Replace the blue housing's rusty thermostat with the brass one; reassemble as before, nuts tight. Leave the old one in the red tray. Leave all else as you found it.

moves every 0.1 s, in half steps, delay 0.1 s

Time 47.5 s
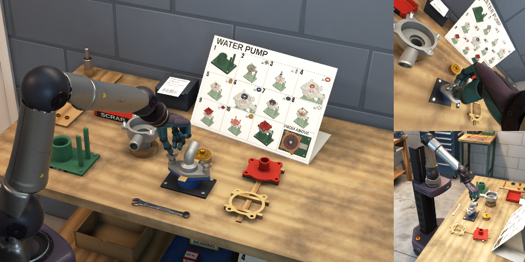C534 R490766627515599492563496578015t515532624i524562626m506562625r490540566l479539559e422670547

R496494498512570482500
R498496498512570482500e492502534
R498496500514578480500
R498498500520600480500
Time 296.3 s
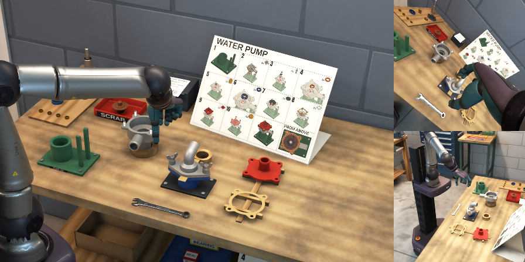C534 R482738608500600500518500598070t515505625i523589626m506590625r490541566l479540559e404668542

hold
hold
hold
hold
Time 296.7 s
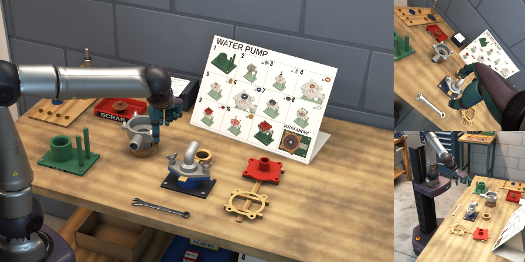C534 R482738608500600500518500598070t515505625i523589626m506590625r490541566l479540559e404668542

hold
hold
hold
hold
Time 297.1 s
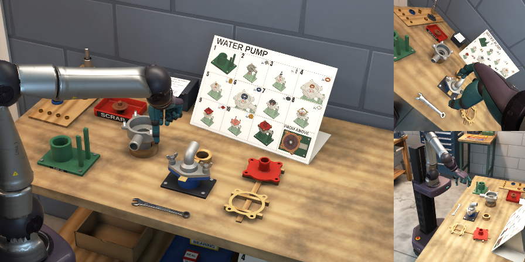C534 R482738608500600500518500598070t515505625i523589626m506590625r490541566l479540559e404668542

done
